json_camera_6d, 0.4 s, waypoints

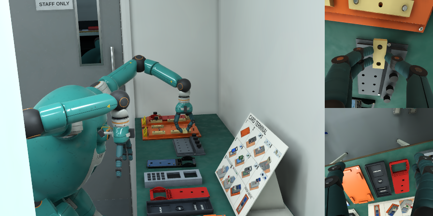R -138 200 1431, 4 96 27, 12 -27 96, 126, tips 0 -75 146, 12 74 147, -12 74 147. L 114 110 2140, 1 97 25, 99 -5 13, 19, tips 0 19 145, 12 -17 146, -12 -17 146. Base. Camera 720, -4 -97 -25
{"right": {"position": [-0.138, 0.200, 1.431], "rotation": [-0.992, 0.002, 0.124, 0.119, -0.269, 0.956], "gripper": 0.126, "thumb": [0.000, -0.075, 0.146], "index": [0.012, 0.074, 0.147], "middle": [-0.012, 0.074, 0.147]}, "left": {"position": [0.114, 0.110, 2.140], "rotation": [-0.139, -0.245, 0.960, 0.990, -0.048, 0.131], "gripper": 0.019, "thumb": [0.000, 0.019, 0.145], "index": [0.012, -0.017, 0.146], "middle": [-0.012, -0.017, 0.146]}, "base": [0.000, 0.000, 0.000]}

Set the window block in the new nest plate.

{"right": {"position": [-0.138, 0.200, 1.431], "rotation": [-0.992, 0.002, 0.124, 0.119, -0.267, 0.956], "gripper": 0.126, "thumb": [0.000, -0.075, 0.146], "index": [0.012, 0.074, 0.147], "middle": [-0.012, 0.074, 0.147]}, "left": {"position": [0.024, 0.089, 2.229], "rotation": [-0.097, -0.255, 0.962, 0.995, -0.032, 0.092], "gripper": 0.004, "thumb": [0.000, 0.003, 0.138], "index": [0.012, -0.005, 0.142], "middle": [-0.012, -0.006, 0.142]}, "base": [0.000, 0.000, 0.000]}
